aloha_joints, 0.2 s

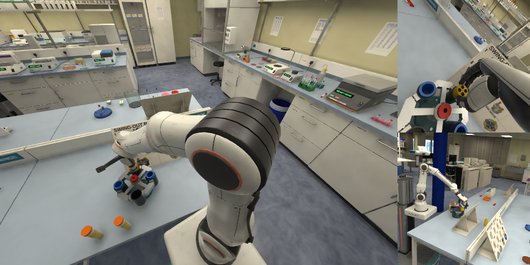R joints -26 0 128 -31 21 30, 533 222 153, 0 0 -100, 97 23 0, 34, tips 22 39 176, 33 94 178, 9 95 178, -14 61 80, -31 59 72. Torso joints 537. Base. Camera 13 116 759, 63 -37 -68, -50 -86 0
[-0.455, -0.008, 2.231, -0.541, 0.362, 0.518, 0.25, 0.022, 0.039, 0.176, 0.033, 0.094, 0.178, 0.009, 0.095, 0.178, -0.014, 0.061, 0.080, -0.031, 0.059, 0.072, 0.537, 0.000, 0.000, 0.000]

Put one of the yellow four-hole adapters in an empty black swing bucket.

[-0.454, 0.009, 2.247, -0.588, 0.323, 0.586, 0.14, 0.024, 0.059, 0.171, 0.033, 0.085, 0.175, 0.008, 0.085, 0.174, -0.014, 0.062, 0.079, -0.030, 0.059, 0.072, 0.537, 0.000, 0.000, 0.000]
